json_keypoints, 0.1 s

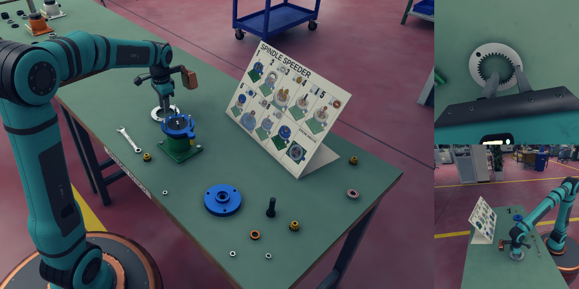R 575 330 26, 0 1 -100, 8 100 1, 35. Camera 118 -678 789, 43 61 -66, 82 -58 -1
{"arm": {"points": [574.9, 329.0, 145.8, 572.7, 302.9, 25.5, 577.1, 357.7, 26.1]}}

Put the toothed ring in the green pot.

{"arm": {"points": [572.1, 347.0, 143.1, 569.1, 318.8, 23.3, 574.5, 373.6, 22.9]}}
